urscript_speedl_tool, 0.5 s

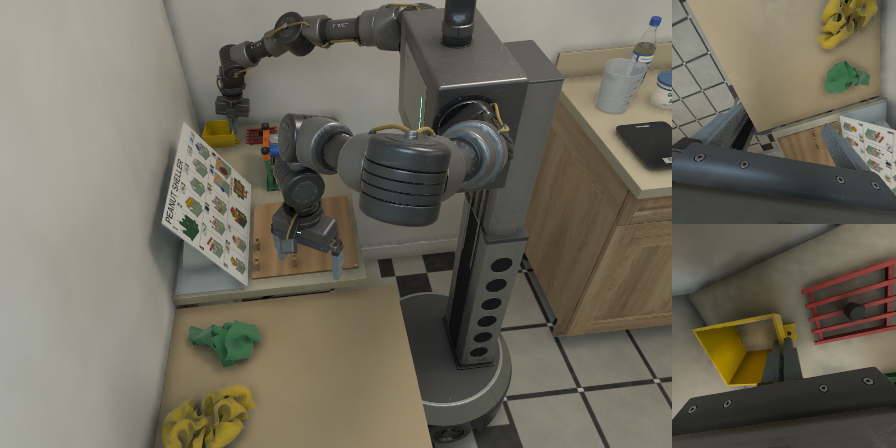R -419 1016 1526, -16 99 0, 99 16 0, 3. L -93 745 655, -1 100 0, -89 0 46, 110. Base. Camera 1059, -4 70 71, 100 6 0

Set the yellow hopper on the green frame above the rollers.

speedl(in_tool([-0.014, -0.008, -0.072, 0.00, 0.00, -0.01]), a=5) # right
rq_move(255) # right
speedl(in_tool([0.000, 0.000, 0.000, 0.00, 0.00, 0.00]), a=5) # left
rq_move(0) # left
set_base([0.000, 0.000, 0.000])
